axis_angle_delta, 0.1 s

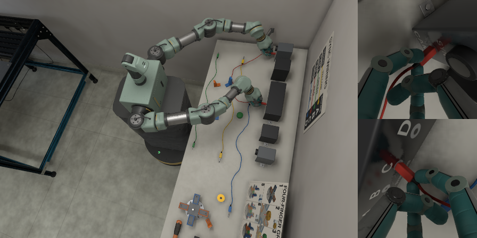R 679 101 48, 49 -4 -87, -87 8 -49, 15, tips 0 28 102, 10 -1 145, -8 -3 144. L 717 472 52, 50 -5 -87, 86 -7 50, 18, tips 0 -28 102, 10 7 144, -9 -5 147. Base. Camera 563 -563 1437, -24 32 -91, 96 20 -19

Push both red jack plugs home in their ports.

right position: 0.3 -0.2 0.5; rotation: -0.04 -0.98 -0.18 0.6; gripper: 1.7; thumb: 0.0 0.0 0.0; index: -1.2 -0.6 -0.6; middle: 1.3 -0.9 -1.1
left position: -0.1 -0.1 0.1; rotation: -0.23 -0.24 -0.94 0.1; gripper: 0.1; thumb: 0.0 0.0 -0.2; index: -0.6 -1.4 -0.2; middle: 1.0 0.6 -0.6
base: 0.0 0.0 0.0
